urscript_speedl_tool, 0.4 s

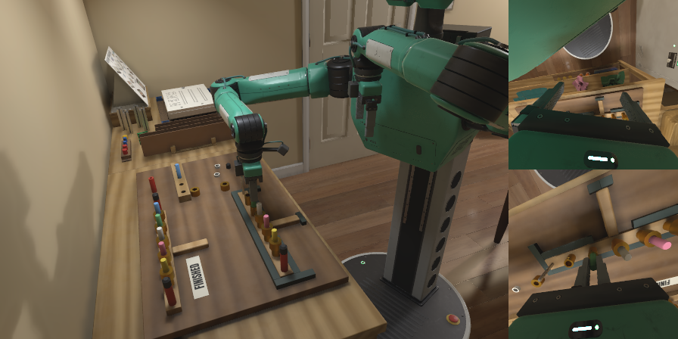R -46 568 844, -1 100 0, 14 0 -99, 13. L 266 384 882, 1 100 1, -6 1 -100, 110. Base. Camera 678, -4 50 87, 100 8 0

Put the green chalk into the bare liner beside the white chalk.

speedl(in_tool([0.000, 0.000, 0.000, 0.00, 0.01, 0.00]), a=5) # right
rq_move(202) # right
speedl(in_tool([0.000, 0.000, 0.000, 0.00, 0.00, 0.00]), a=5) # left
rq_move(0) # left
set_base([0.000, 0.000, 0.000])
